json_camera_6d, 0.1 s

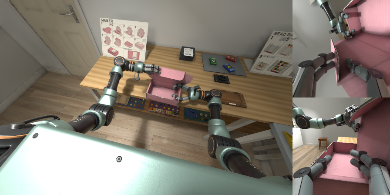R 189 -40 673, -97 -15 18, 21 -88 43, 43, tips 0 -31 146, 12 28 147, -12 29 147. L 71 -162 640, 98 17 9, -10 5 99, 21, tips 0 16 143, 12 -22 146, -12 -22 147. Base. Head 13 57. Camera 620, 0 -54 -84
{"right": {"position": [0.189, -0.040, 0.673], "rotation": [-0.088, -0.458, -0.885, 0.214, -0.876, 0.432], "gripper": 0.043, "thumb": [0.000, -0.031, 0.146], "index": [0.012, 0.028, 0.147], "middle": [-0.012, 0.029, 0.147]}, "left": {"position": [0.071, -0.162, 0.640], "rotation": [-0.164, 0.984, -0.066, -0.104, 0.050, 0.993], "gripper": 0.021, "thumb": [0.000, 0.016, 0.143], "index": [0.012, -0.022, 0.146], "middle": [-0.012, -0.022, 0.147]}, "base": [0.000, 0.000, 0.000], "head": [0.226, 1.000]}

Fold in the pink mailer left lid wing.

{"right": {"position": [0.190, -0.031, 0.682], "rotation": [-0.077, -0.448, -0.891, 0.212, -0.880, 0.425], "gripper": 0.044, "thumb": [0.000, -0.033, 0.146], "index": [0.012, 0.028, 0.147], "middle": [-0.012, 0.028, 0.147]}, "left": {"position": [0.071, -0.161, 0.645], "rotation": [-0.167, 0.983, -0.078, -0.111, 0.060, 0.992], "gripper": 0.022, "thumb": [0.000, 0.021, 0.145], "index": [0.012, -0.020, 0.146], "middle": [-0.012, -0.018, 0.146]}, "base": [0.000, 0.000, 0.000], "head": [0.226, 1.000]}
